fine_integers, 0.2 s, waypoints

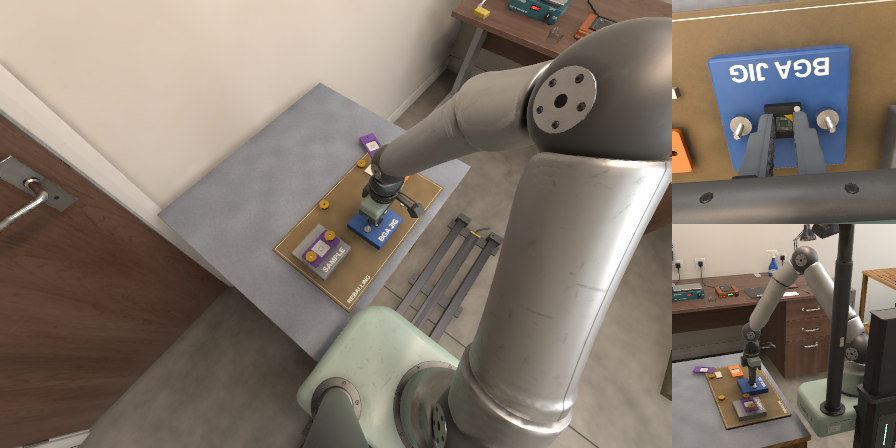R 320 328 53, 0 0 -100, -100 0 0, 15. Base. Camera -19 189 722, 35 28 -90, 63 -78 0
32001,32827,5319,22267,-22159,-8,1522,0,0,0

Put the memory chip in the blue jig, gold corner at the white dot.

32003,32826,5218,22248,-22163,-22,2065,-3,3,0
